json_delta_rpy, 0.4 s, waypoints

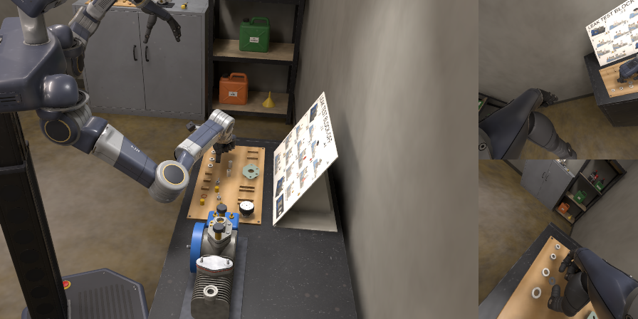R 554 -9 16, 0 0 -100, 40 92 0, 16, tips 17 25 106, 17 68 108, 7 44 74, -10 40 66, -21 39 59. L 422 299 359, 0 0 -100, -100 0 0, 96, tips 15 12 123, 21 -106 124, 4 -106 125, -13 -107 122, -28 -104 102. Base. Camera 155 -1294 887, 29 79 -55, 95 -32 4

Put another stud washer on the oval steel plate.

{"right": {"position": {"x": -0.4, "y": -0.9, "z": -20.5}, "thumb": {"thumb_x": -0.1, "thumb_y": -0.2, "thumb_z": 0.0}, "index": {"index_x": -0.6, "index_y": -0.6, "index_z": -0.1}, "middle": {"middle_x": 0.0, "middle_y": 0.0, "middle_z": 0.1}, "ring": {"ring_x": -0.1, "ring_y": 0.3, "ring_z": -0.4}, "little": {"little_x": -0.5, "little_y": -0.1, "little_z": -0.6}}, "left": {"position": {"x": -0.1, "y": 0.1, "z": 0.0}, "rotation": {"roll": 0.0, "pitch": -0.1, "yaw": 0.0}}, "base": {"forward": -0.1, "left": 0.0, "turn_left": 0.0}}
